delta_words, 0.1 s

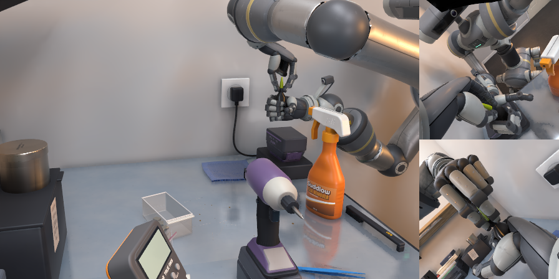R 147 210 917, -45 -3 -89, -89 -8 45, 13, tips 13 4 104, 17 29 61, 5 30 58, -8 26 56, -14 22 70. L 172 172 963, 0 100 0, -97 0 -24, 5, tips 11 -30 104, 20 -45 105, 5 -50 105, -9 -36 47, -18 -35 43. Camera 413, 0 30 95, 100 0 0

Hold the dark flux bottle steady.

R right 0 tipaway 0 open 3t500500500i500503497m499503496r500502497l502499499 L right 1 ccw 26 close 5t504473487i497511494m499516491r500500500l500500500
